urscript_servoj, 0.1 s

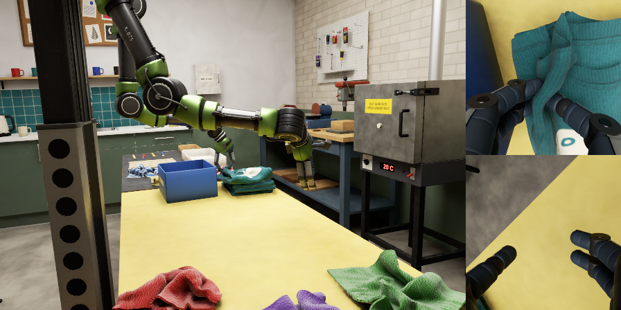R joints 17 17 64 63 -71 80, 640 -248 964, 31 25 -92, -40 -84 -36, 56, tips 0 -37 146, 12 36 147, -12 36 147. L joints 17 -11 92 17 -43 154, 437 309 887, 0 0 -100, 100 -1 0, 0, tips 0 7 145, 12 -8 146, -12 -8 146. Torso joints 836. Base. Camera 270 -1244 1227, 13 98 -17, 99 -14 -4
servoj([0.2989, 0.3014, 1.1247, 1.1051, -1.2401, 1.3904]) # right
rq_move(141) # right
set_thumb([0.000, -0.037, 0.146]) # right
set_index([0.012, 0.036, 0.147]) # right
set_middle([-0.012, 0.036, 0.147]) # right
servoj([0.3026, -0.1904, 1.6007, 0.2907, -0.7578, 2.6850]) # left
rq_move(255) # left
set_thumb([0.000, 0.007, 0.145]) # left
set_index([0.012, -0.008, 0.146]) # left
set_middle([-0.012, -0.008, 0.146]) # left
set_torso([0.836])
set_base([0.000, 0.000, 0.0000])

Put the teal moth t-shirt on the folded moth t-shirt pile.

rq_move(142) # right
set_index([0.012, 0.037, 0.147]) # right
set_middle([-0.012, 0.037, 0.147]) # right
servoj([0.3019, -0.1910, 1.6024, 0.2898, -0.7588, 2.6863]) # left
rq_move(189) # left
set_thumb([0.000, 0.027, 0.146]) # left
set_index([0.012, -0.026, 0.147]) # left
set_middle([-0.012, -0.025, 0.147]) # left
